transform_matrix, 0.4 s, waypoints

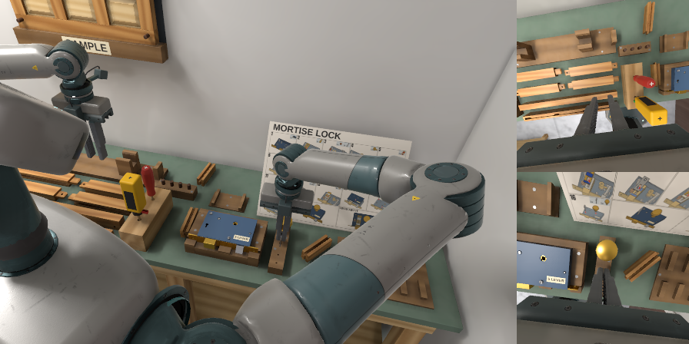R 559 -126 65, 0 0 -100, 28 -96 0, 3. L 426 385 231, -1 0 -100, 28 -96 0, 24. Base. Camera -41 -332 805, 69 34 -64, 47 -88 5
right matrix: 0.960 0.280 -0.001 0.559 0.280 -0.960 -0.003 -0.126 -0.002 0.003 -1.000 0.065; gripper: 0.003
left matrix: 0.960 0.280 -0.007 0.426 0.280 -0.960 -0.003 0.385 -0.008 0.001 -1.000 0.231; gripper: 0.024
base: 0.000 0.000 0.000

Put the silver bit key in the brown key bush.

right matrix: 0.960 0.280 0.000 0.560 0.280 -0.960 -0.003 -0.126 -0.001 0.002 -1.000 0.076; gripper: 0.000
left matrix: 0.960 0.280 -0.008 0.426 0.280 -0.960 -0.003 0.385 -0.008 0.001 -1.000 0.231
